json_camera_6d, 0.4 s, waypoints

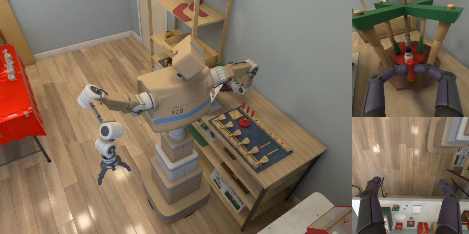R -293 282 1210, -2 69 72, 86 -35 36, 126, tips 0 -74 146, 0 74 147. L 446 -305 2147, -10 -35 93, 99 -7 9, 9, tips 0 14 130, 0 -12 131. Base. Camera 1417, 2 -70 -72
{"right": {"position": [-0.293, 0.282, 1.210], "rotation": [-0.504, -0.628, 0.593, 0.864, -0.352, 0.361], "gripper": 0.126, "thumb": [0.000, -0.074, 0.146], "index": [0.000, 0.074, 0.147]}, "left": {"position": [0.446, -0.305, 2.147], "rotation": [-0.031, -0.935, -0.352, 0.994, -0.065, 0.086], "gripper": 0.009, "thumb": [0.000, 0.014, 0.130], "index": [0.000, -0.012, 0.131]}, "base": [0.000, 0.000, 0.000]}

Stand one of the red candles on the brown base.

{"right": {"position": [-0.293, 0.282, 1.210], "rotation": [-0.504, -0.628, 0.593, 0.864, -0.352, 0.362], "gripper": 0.126, "thumb": [0.000, -0.074, 0.146], "index": [0.000, 0.074, 0.147]}, "left": {"position": [0.445, -0.300, 2.152], "rotation": [-0.031, -0.936, -0.352, 0.994, -0.066, 0.086], "gripper": 0.000, "thumb": [0.000, 0.010, 0.128], "index": [0.000, -0.005, 0.127]}, "base": [0.000, 0.000, 0.000]}
